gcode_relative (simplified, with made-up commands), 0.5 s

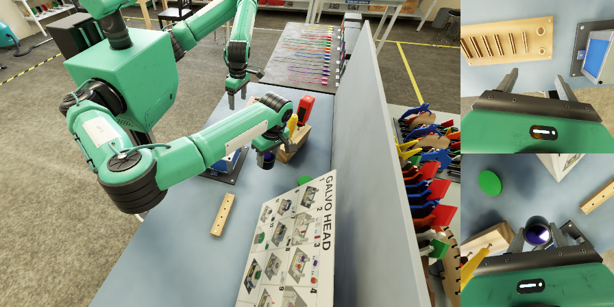R 623 -129 121, 1 0 -100, -59 -81 -1, 53. L 434 132 136, 0 -1 -100, -26 -96 1, 80. Base. Camera 669 -586 666, -24 61 -75, 94 33 -3

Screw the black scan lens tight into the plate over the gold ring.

T1 G91 G1 X-99.6 Y19.3 Z31.0 A0.0 B-0.2 C19.5 S42.8
T2 G91 G1 X0.0 Y4.8 Z-2.7
